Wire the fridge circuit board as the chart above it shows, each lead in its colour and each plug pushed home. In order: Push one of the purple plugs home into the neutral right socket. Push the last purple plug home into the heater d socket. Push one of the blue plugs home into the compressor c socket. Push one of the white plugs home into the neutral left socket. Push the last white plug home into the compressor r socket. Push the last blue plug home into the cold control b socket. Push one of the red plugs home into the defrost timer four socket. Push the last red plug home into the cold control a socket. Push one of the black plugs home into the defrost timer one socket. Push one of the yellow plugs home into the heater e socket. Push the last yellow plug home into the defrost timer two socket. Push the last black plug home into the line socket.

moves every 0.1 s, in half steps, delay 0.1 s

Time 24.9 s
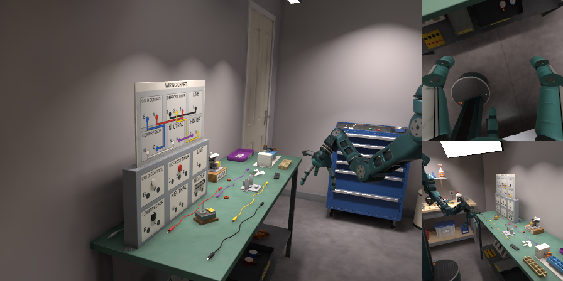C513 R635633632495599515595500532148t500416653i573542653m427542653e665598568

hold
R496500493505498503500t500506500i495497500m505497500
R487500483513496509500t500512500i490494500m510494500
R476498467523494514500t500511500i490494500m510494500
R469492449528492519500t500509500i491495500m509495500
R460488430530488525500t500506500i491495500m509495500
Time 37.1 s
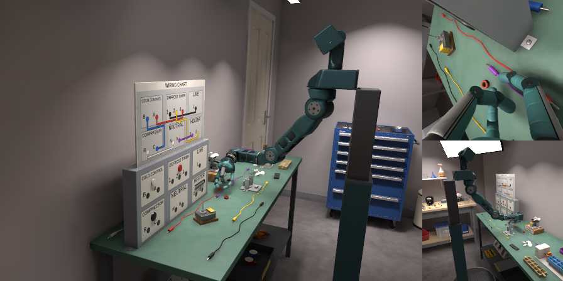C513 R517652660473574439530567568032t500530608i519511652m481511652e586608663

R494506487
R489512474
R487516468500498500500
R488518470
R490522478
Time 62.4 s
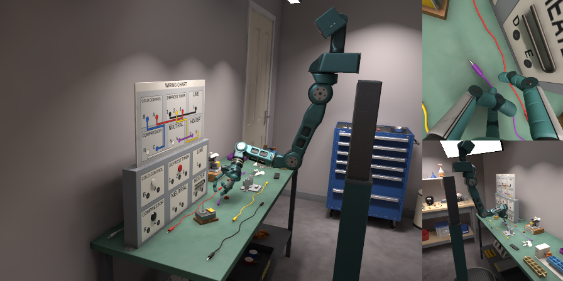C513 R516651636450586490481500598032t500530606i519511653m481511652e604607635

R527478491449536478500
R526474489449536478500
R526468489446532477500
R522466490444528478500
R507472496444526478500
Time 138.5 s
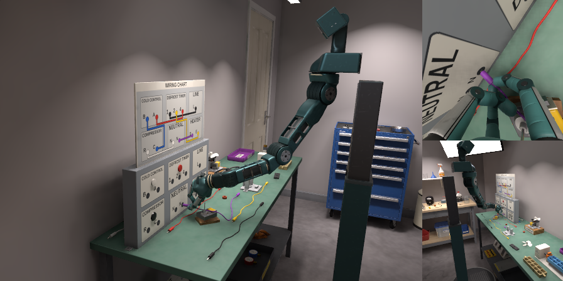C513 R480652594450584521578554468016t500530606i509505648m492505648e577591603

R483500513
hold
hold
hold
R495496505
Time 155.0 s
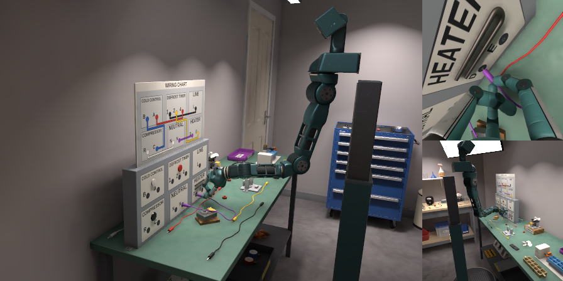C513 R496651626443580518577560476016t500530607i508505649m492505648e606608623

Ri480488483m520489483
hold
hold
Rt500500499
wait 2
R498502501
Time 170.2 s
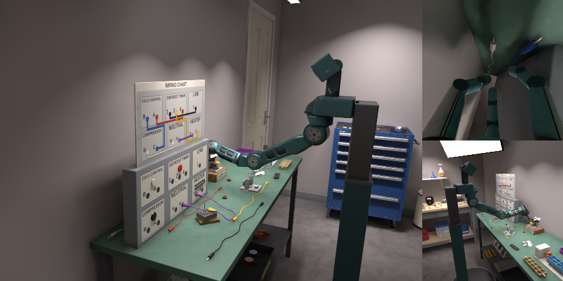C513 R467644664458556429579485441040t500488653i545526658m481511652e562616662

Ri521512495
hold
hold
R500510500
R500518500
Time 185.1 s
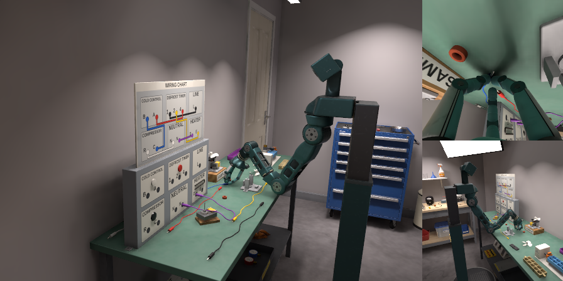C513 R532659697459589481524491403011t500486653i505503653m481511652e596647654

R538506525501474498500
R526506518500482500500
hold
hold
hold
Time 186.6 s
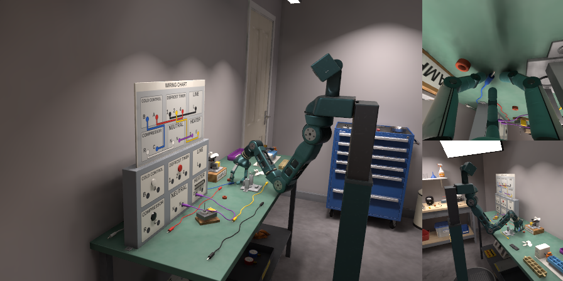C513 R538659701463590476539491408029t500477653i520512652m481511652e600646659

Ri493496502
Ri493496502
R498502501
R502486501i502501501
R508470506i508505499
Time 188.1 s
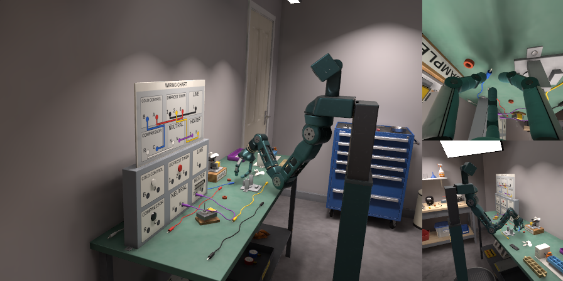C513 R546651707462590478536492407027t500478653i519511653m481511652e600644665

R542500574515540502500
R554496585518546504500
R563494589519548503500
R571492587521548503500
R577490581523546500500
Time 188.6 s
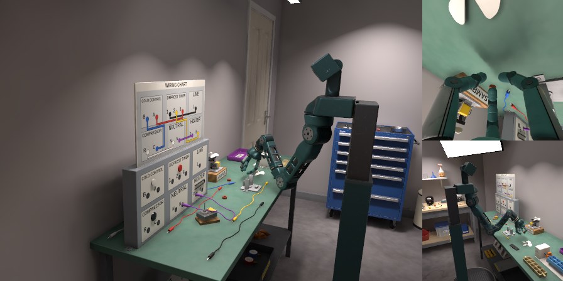C513 R561650730457590510495508400027t500478653i519511653m481511652e606645665

R584486575525544500500
R589484569525542500500
R591482563524540498500
R594478556524540496500
R596474551524538496500
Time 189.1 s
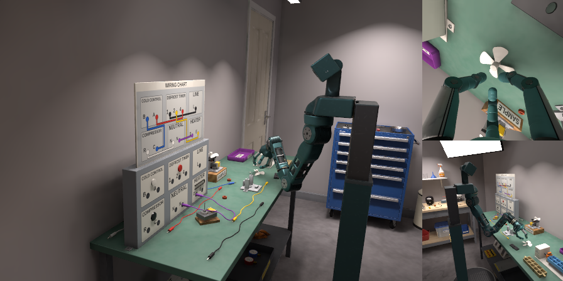C513 R585645750468584544458529414027t500478653i519511653m481511652e612647664

R601472544526538495500
R601470537527536493500
R601468529527534491500
R603464522527534491500
R606462515526532489500
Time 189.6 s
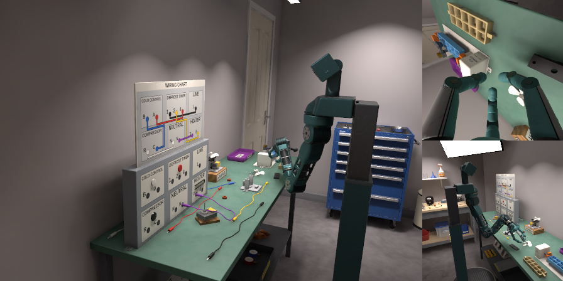C513 R611637759489573568438548438027t500478653i519511653m481511652e617648663

R604460510526530487500
R602456504526530487500
R600454496525530485500
R600452488524530481500
R599450482523528479500
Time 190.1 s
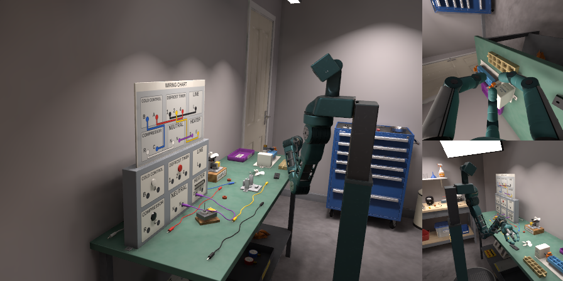C513 R643623760522553582433569473027t500478653i519511653m481511652e623650660

R591450478523526479500
R581454476522522480500
R562462477516518483500
R541474483509512487500
R520486490504506493500
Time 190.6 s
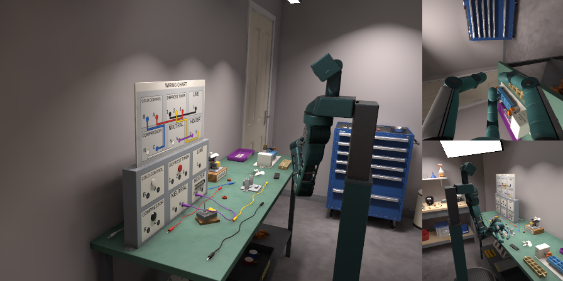C513 R663612755544534583443582497027t500478653i519511653m481511652e627651657

hold
hold
hold
B500500501
B500500506
B500500513
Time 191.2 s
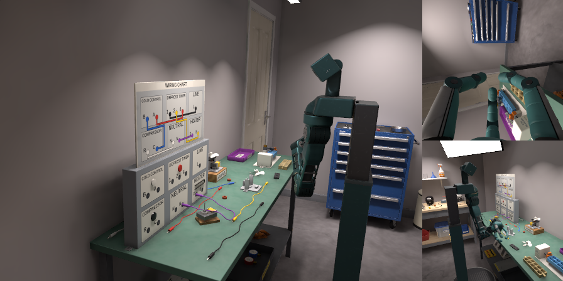C513 R663611754544533584443582498027t500478653i519511653m481511652e626651657

B500500521
B500500527
B500500533
R498500500 B500500539
B500500545
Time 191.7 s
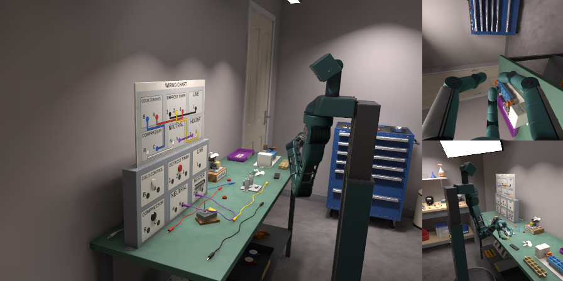C513 R650611756536533587444582493027t500478653i519511653m481511652e624651656

B500500551
B500500556
B500500561
B500500565
B500500570
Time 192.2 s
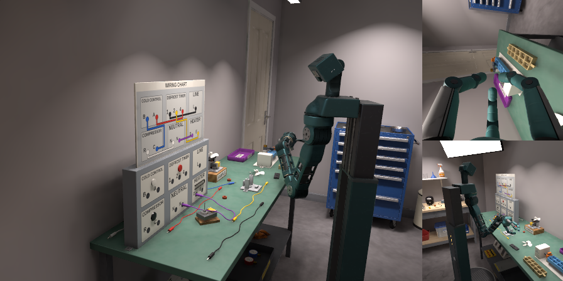C513 R622611754518533593447582481027t500478653i519511653m481511652e617651651

R498500500 B500500574
B500500577
B500500579
R500498498 B500500582
B500500583
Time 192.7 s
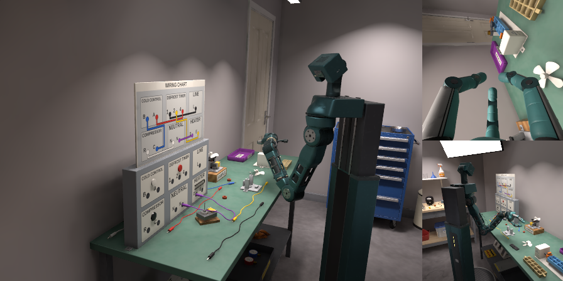C513 R580611740488533594455582465027t500478653i519511653m481511652e607651639

B500500585
B500500585
B500500586
B500500585
R500500500 B500500584
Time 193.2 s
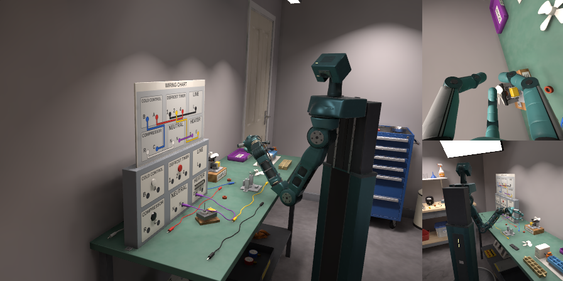C513 R548611716462533586467582454027t500478653i519511653m481511652e603651629

B500500583
B500500580
B500500577
B500500574
B500500571
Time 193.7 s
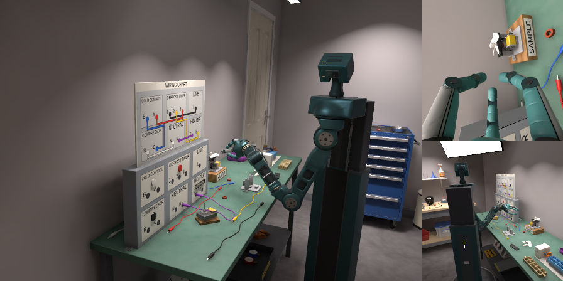C513 R524611683438533571482582446027t500478653i519511653m481511652e602651616

B500500566
B500500562
B500500557
R501500502 B500500552
B500500546
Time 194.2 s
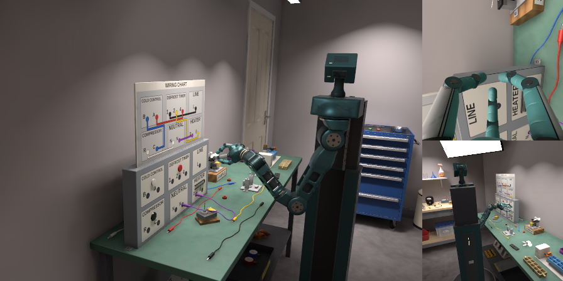C513 R511611651422533553496582444027t500478653i519511653m481511652e604651605

B500500540
B500500534
B500500528
B500500521
R501500502 B500500514
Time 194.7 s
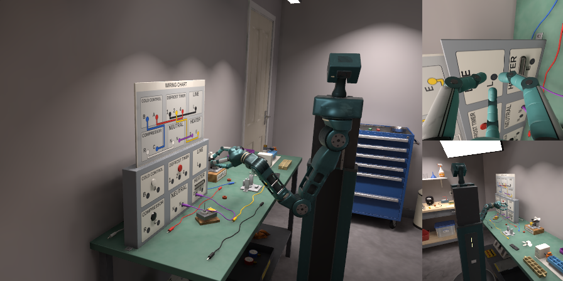C513 R508611634416533543503582444027t500478653i519511653m481511652e606651600

B500500507
R500500502 B504500502
B516500499
B532500499
B545500499
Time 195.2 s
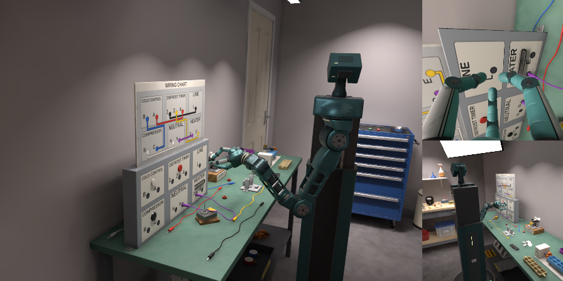C513 R507611630415533542504582443027t500478653i519511653m481511652e606651597

B552500499
B551500499
B543500499
B528500499
B512500499
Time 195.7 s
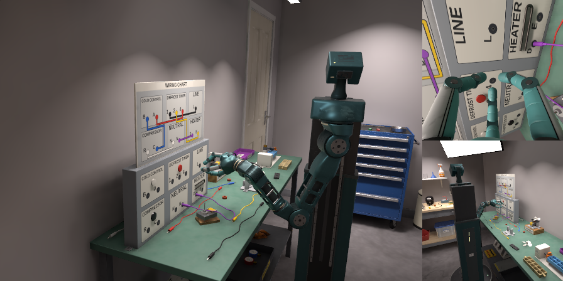C513 R497611604415533542504583444027t500478653i519511653m481511652e595651571

hold
hold
hold
hold
hold
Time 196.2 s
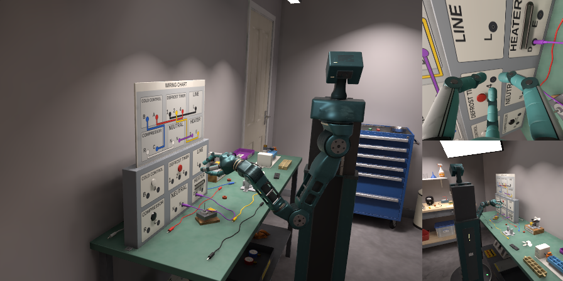C513 R497611606415533542504582443027t500478653i519511653m481511652e595651571

hold
hold
E498500
E486502
E463504
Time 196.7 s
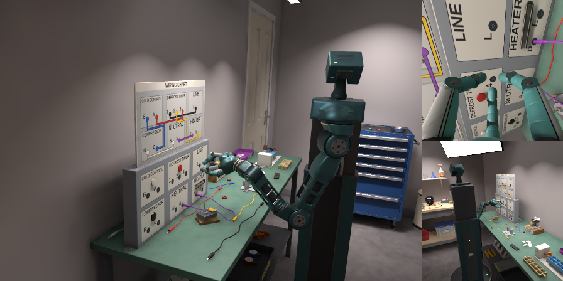C513 R497611605415533542504582443027t500478653i519511653m481511652e595651571

E432508
E401512
E374515
E354517
E342519
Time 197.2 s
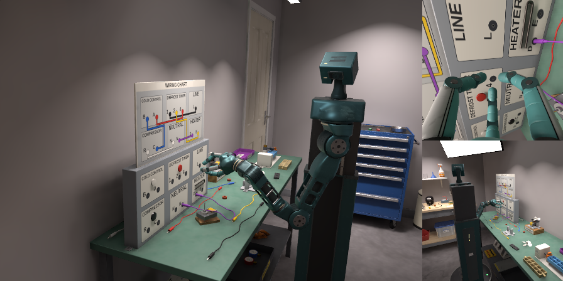C513 R497611605415533542504582444027t500478653i519511653m481511652e595651571

E339519
E344519
E358517
E380514
E409511
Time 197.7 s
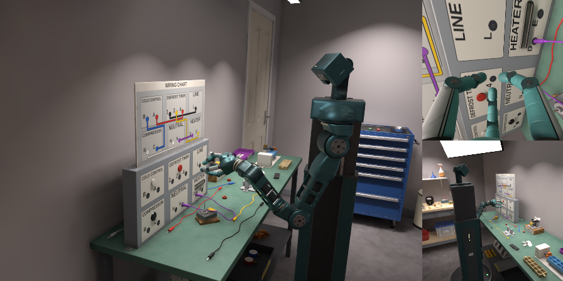C513 R497611605415533542504582444027t500478653i519511653m481511652e595651571

E443507
hold
hold
hold
hold
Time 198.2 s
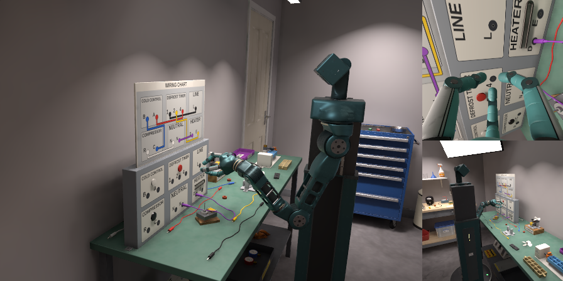C513 R497611605415533542504582444027t500478653i519511653m481511652e595651571

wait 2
R509510523497508496500
R516520548492516493500
R525530570490522492500
R530536584487528488500
R532540591485532487500
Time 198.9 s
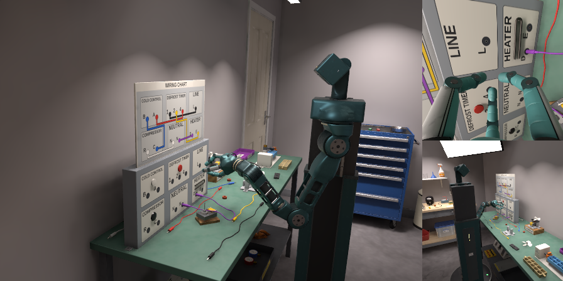C513 R501616617423539550500579439027t500478653i519511653m481511652e595651574

R530542594485532487500
R532544595485534485500
R532544595485534485500
R532542595484536483500
R532542595484536481500
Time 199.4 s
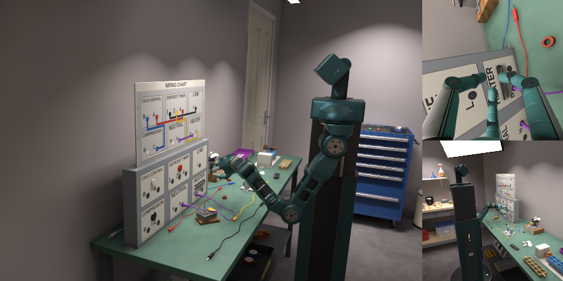C513 R510627640444555563491571430027t500478653i519511653m481511652e591649580

R532542595482536481500
R531544598479536480500
R531542598479536476500
R530542596478536472500
R529538588475534470500
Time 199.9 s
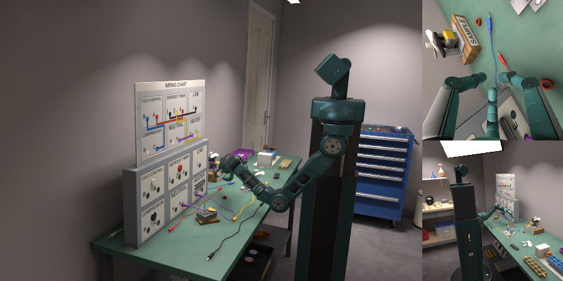C513 R519640667479574564478560423027t500478653i519511653m481511652e580641592

R527532578475530470500
R527528570480522474500
R528526564485516479500
R523524552491510488500
R516518537495504495500
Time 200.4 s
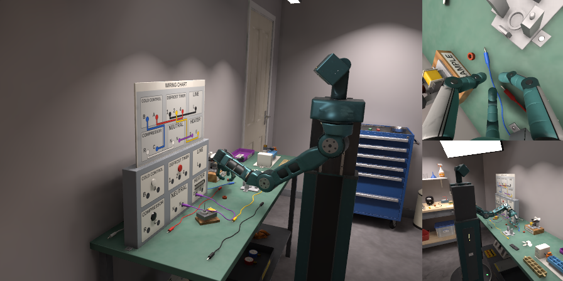C513 R529649689515586549472551418027t500478653i519511653m481511652e568622611

R510510518
R503504505
hold
hold
hold
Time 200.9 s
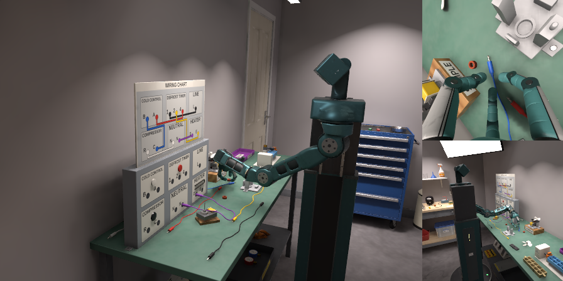C513 R530651692516587547472550418027t500478653i519511653m481511652e569621613

Rt500523494
Rt500533483
Rt500536472
Rt500531467
Rt500521473
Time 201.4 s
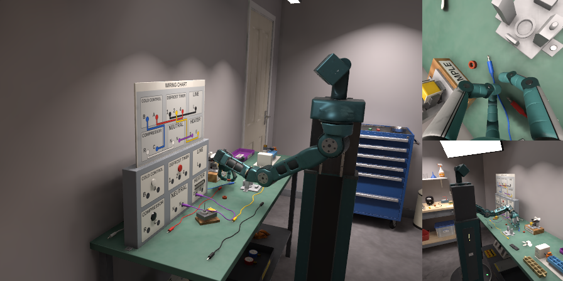C513 R530651692516587547472550418024t500518626i519511653m481511652e569621612

Rt500512483
Rt500504489
hold
Rt500500495
hold
hold
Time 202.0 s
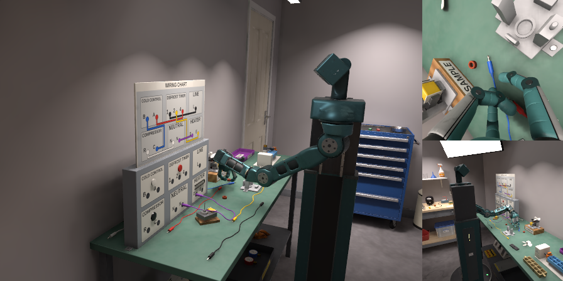C513 R530651692516587547472550418032t500530606i519511653m481511652e569621612

hold
R502506512
R507512523500502500500
R510514529t500500501
R510514527502502502500
R508520521t500500501
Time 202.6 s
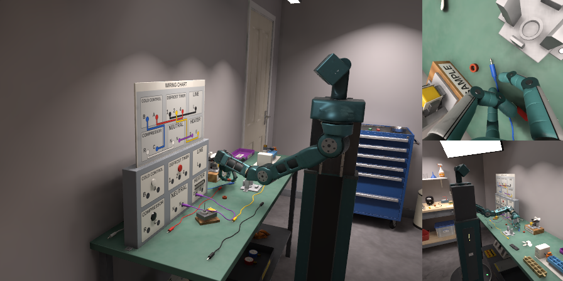C513 R532654697517587547471550418032t500530605i519511653m481511652e569619615

R508524517t500500501
R504524511
R503522505
R502514502500502500500
hold
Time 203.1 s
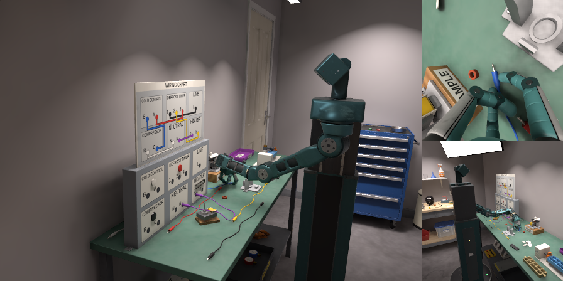C513 R533659700517586548471551419032t500530606i518511652m481511652e570618617

R500506498m500500501
Ri502501502
Ri492496501m509495501
Ri482490492m522488487
Ri483490492
Ri490495495m515492488
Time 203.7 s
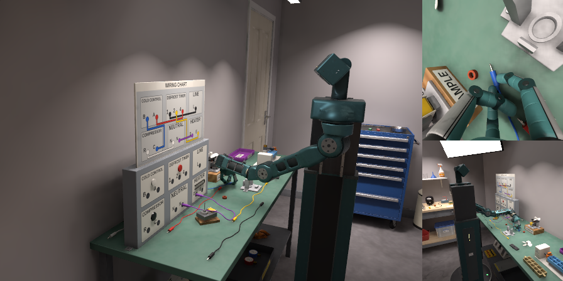C513 R533660700517586548470550419020t500529606i511507651m490506650e569617617

Ri492496497m510495493
Rm510495493
Rm510495493
Ri492495496m510495493
Rm510495493
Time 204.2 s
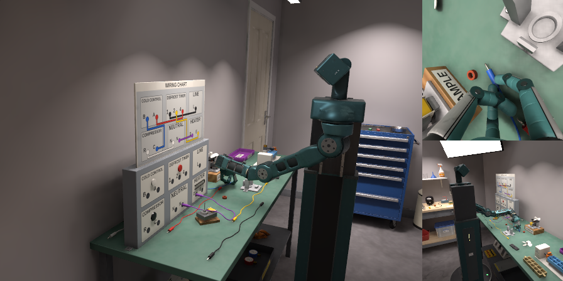C513 R533660700517586548470551419019t500530606i511507652m491505649e569617617

Rm510495494
hold
hold
R500500502
R500496502
R500490500
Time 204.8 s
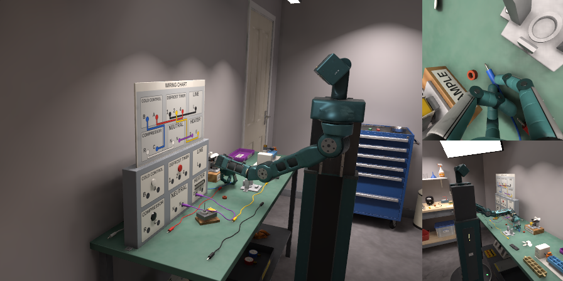C513 R533660700517586547470550419019t500529606i511506652m491505649e569617617

R500484500
R500470500
R500456500
R500446500
R500444500
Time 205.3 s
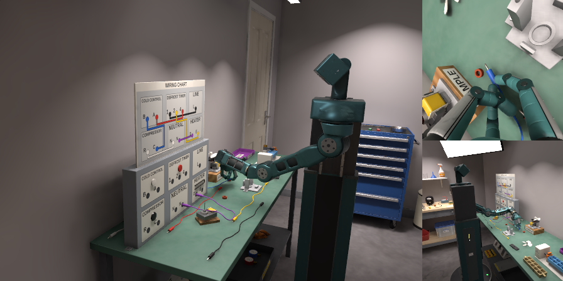C513 R533652700517586547470550419019t500530606i511506651m491505649e569617617

R500452500
R502464500
R502480500
hold
hold
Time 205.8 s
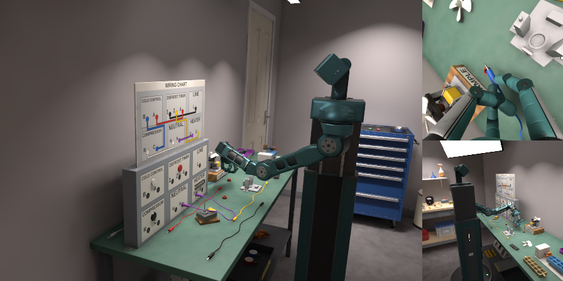C513 R533643700517586547470550419019t500529606i511506651m491505649e568615618

hold
R499508496500490502500
R498516492501478504500
R499526488503466504500
R499532484504454501500
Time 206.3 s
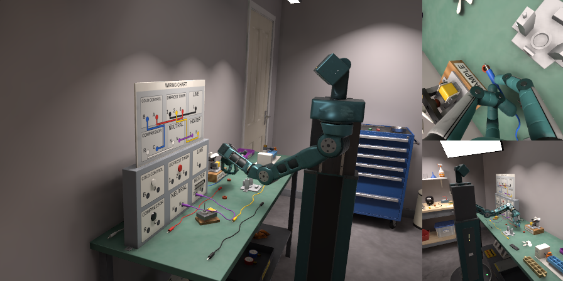C513 R533646699508586550481551416019t500530606i511506651m491505649e573624615

R500544482506452499500
R498552482507458494500
R498550488505474495500
R499542496502490500500
R500524500
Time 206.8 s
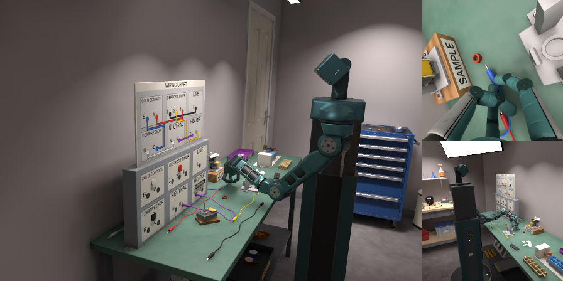C513 R532657696495584554508554416019t500530606i511506652m491505649e583636608

hold
R500500500
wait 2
Ri508504500m494503499
Ri511506498m489506498
Ri511506498
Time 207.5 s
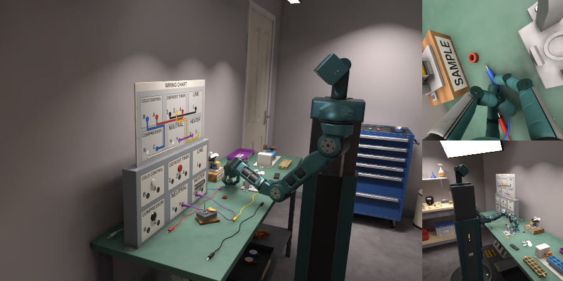C513 R532659696494584554508554416020t500530606i512507651m490505648e584637608

Ri509505500m488507501
Ri502501502m496503504
Ri498499502m500500504
Ri496498502m503498504
hold
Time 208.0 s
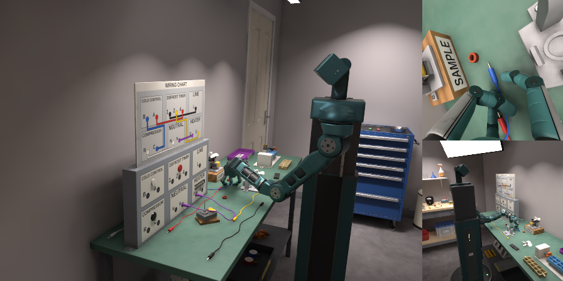C513 R532659696494584554508554416037t500530606i522513651m478513650e584637608

hold
hold
hold
hold
R500478498498502500500
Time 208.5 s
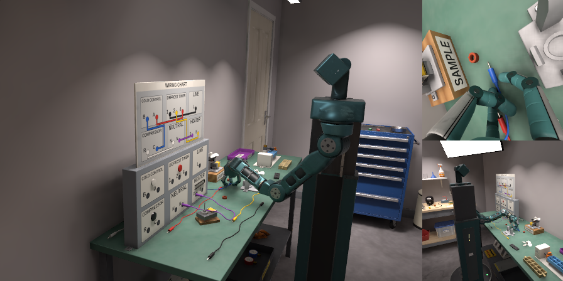C513 R532659696494584554508554416032t500529606i519511653m481511652e584637608

R497456496498508500500
R494450489496526501500
R492458481492542500500
R489470478494546499500
R490486480496542499500
